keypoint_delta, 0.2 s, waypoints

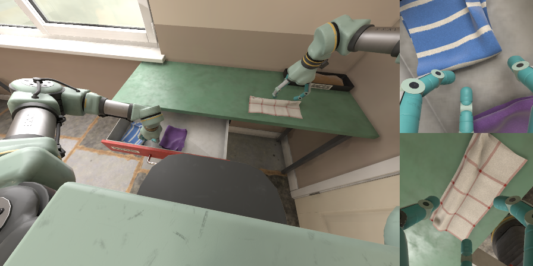R 383 394 484, 4 98 20, -17 21 -96, 84, tips 0 -49 147, 43 25 147, -43 25 147. L -251 589 364, -31 93 18, 21 -11 97, 56, tips 0 70 146, 23 -13 147, -10 -6 147. Base. Head 10 56. Camera 1244, 0 83 55, 100 0 0

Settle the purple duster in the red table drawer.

R500500500501499505499501496t500500500i500500500m500500500 L500500499503501500504501500i500500500m500500500 B500500500
